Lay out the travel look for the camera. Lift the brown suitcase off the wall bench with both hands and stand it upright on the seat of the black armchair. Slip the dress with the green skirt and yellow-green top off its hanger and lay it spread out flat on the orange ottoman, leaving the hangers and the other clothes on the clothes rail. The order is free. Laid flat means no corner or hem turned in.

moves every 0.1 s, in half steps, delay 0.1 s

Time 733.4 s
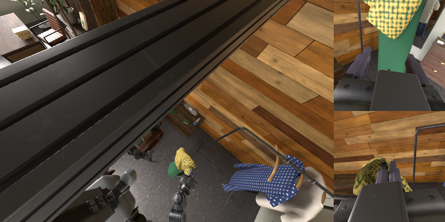C564 R560723256555517582583500445007e544756145 L504828280599514491491501400075e385795341

B470482531
B475485526
B479487521
B483490517
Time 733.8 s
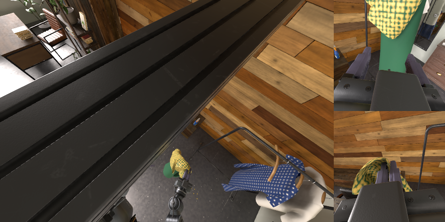C564 R550723254546517587588500453007e545756143 L491828273599514501501501400075e368795321

B488493512
B493496507
hold
hold
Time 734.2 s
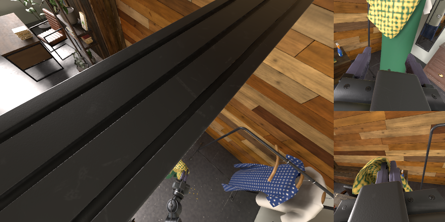C564 R546723253543517589590500457007e545756141 L487828269599514505505501400075e361795313

hold
hold
hold
R500498500
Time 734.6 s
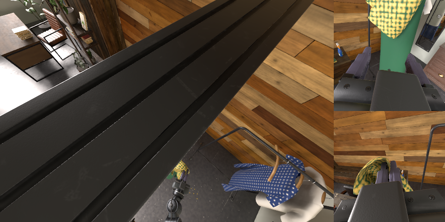C564 R546723253543516589590500457007e545756141 L487828270599514505504501400075e361795313

hold
hold
hold
hold
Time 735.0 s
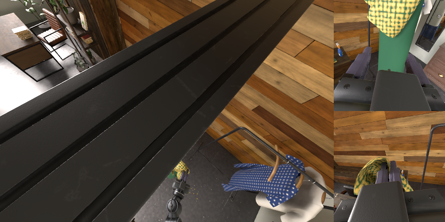C564 R546723253543516589590500457007e545756141 L487828269599514505504501400075e361795313

hold
hold
hold
hold
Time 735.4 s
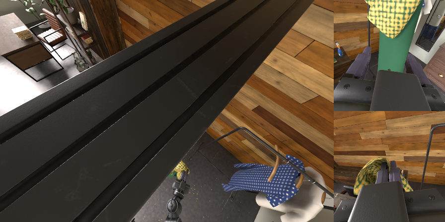C564 R546723253543516589590500457007e545756141 L487828269599514505505501400075e361795313

hold
hold
hold
hold
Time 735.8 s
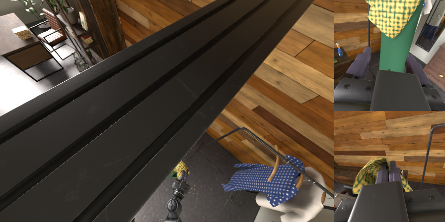C564 R546723253543516589590500457007e545756141 L487828269599514505505501400075e361795313

hold
hold
hold
hold
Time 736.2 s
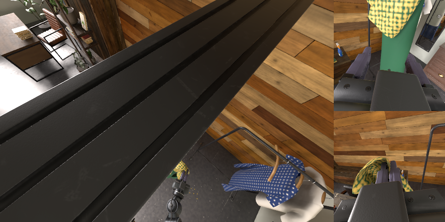C564 R546723253543516589590500457007e545756141 L487828269599514505504501400075e361795313

hold
hold
hold
hold
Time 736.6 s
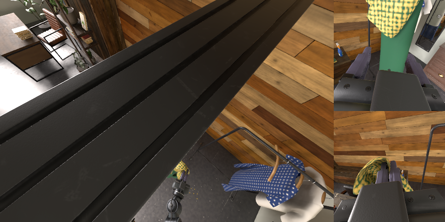C564 R546723253543516589590500457007e545756141 L487828269599514505504501400075e361795313

hold
hold
hold
hold
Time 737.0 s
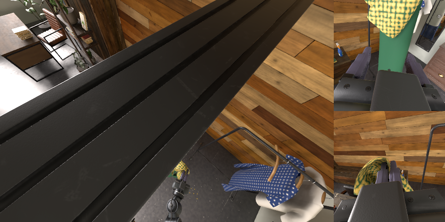C564 R546723253543516589590500457007e545756141 L487828269599514505504501400075e361795313

hold
hold
hold
hold
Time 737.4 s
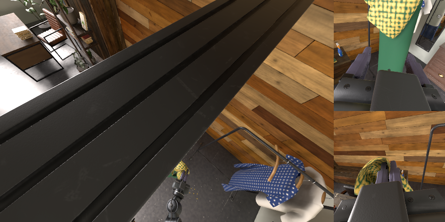C564 R546723253543516589590500457007e545756141 L487828269599514505504501400075e361795313

hold
hold
hold
hold
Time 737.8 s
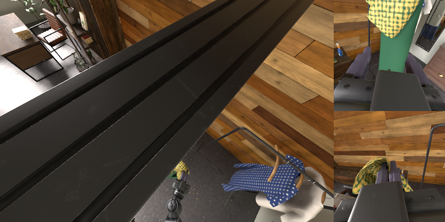C564 R546723253543516589590500457007e545756141 L487828269599514505505501400075e361795313

hold
hold
hold
hold
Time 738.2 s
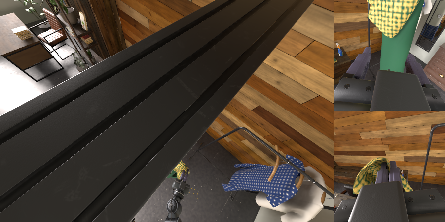C564 R546723253543516589590500457007e545756141 L487828269599514505505501400075e361795313

hold
hold
hold
hold
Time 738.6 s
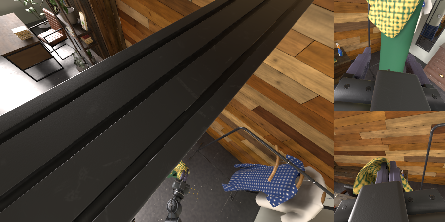C564 R546723253543516589590500457007e545756141 L487828269599514505504501400075e361795313

hold
hold
hold
hold
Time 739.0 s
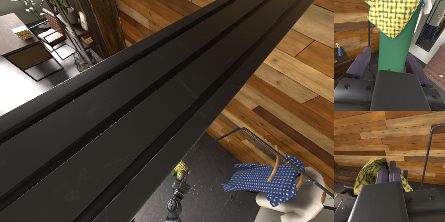C564 R546723253543516589590500457007e545756141 L487828269599514505504501400075e361795313

hold
hold
hold
hold
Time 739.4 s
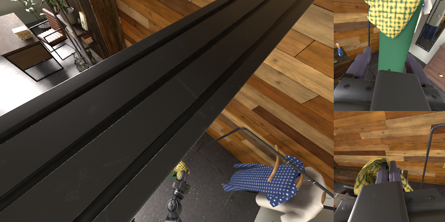C564 R546723253543516589590500457007e545756141 L487828269599514505504501400075e361795313

hold
hold
hold
hold
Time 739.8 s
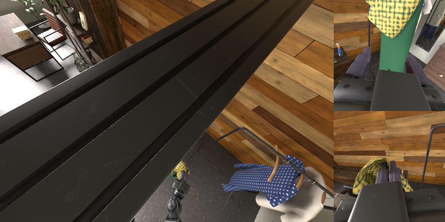C564 R546723253543516589590500457007e545756141 L487828269599514505504501400075e361795313

hold
hold
hold
hold
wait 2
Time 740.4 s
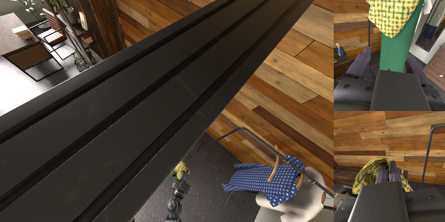C564 R546723253543516589590500457007e545756141 L487828269599514505504501400075e361795313

hold
hold
hold
hold
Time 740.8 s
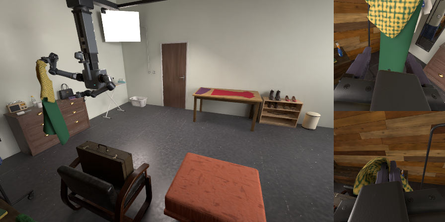C521 R135520695491516402400500510007e097553801 L197625700409514462461501592075e329592703

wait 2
R501498482498510499500e512480487 L483496481497492503497
R501498461498518499500e524460472 L466494464493484509495
R498494454498522499500e532452467 L460492456493482510500
R499496458498522499500e536450468 L462492456493482509500
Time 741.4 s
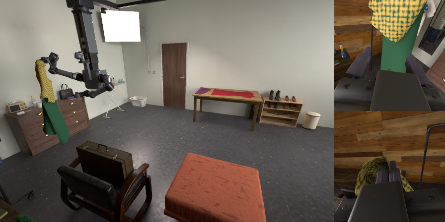C521 R136520691484517403401501517007e100549797 L193624696411510456456501590075e324595701

R501498459498524501500e540450468 L462494456492482508497
R500496456498524501500e545450467 L460492458492482508495
R500496456498522499500e549450466 L462494458493480509500
R499498458498522499500e553450467 L464492457493480510497
